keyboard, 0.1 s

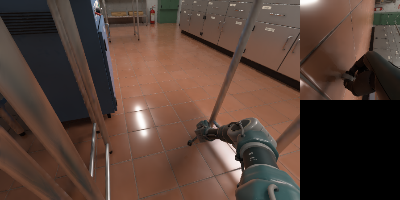R 385 736 611, 71 68 19, -25 -1 97, 0, tips 15 37 124, 16 55 125, 6 44 70, -10 40 62, -21 39 56. Base. Head -26 37. Camera 759, 0 61 79, 100 0 0

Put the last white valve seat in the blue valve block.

> a4 r6 s1 middle 0 0 -1 ring 0 0 -2
